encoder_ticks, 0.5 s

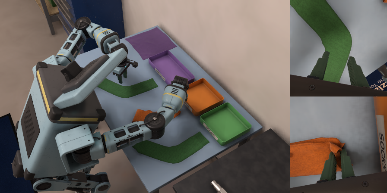R joints 120 7 -91 52 93 -93 -47, 624 -70 835, -11 -1 -99, 99 4 -11, 11. L joints 141 47 -96 123 -75 90 22, 416 187 941, 0 0 -100, -80 -60 0, 40. Torso joints 335. Base. Camera 85 -971 2167, 24 60 -76, 91 -41 -3
3411,2130,1016,2641,3107,992,1508,11,3648,2585,958,3452,1193,3072,2303,40,335,0,0,2048

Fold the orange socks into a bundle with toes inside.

3407,2153,1017,2694,3105,995,1537,6,3648,2585,958,3451,1193,3072,2303,40,335,0,0,2048
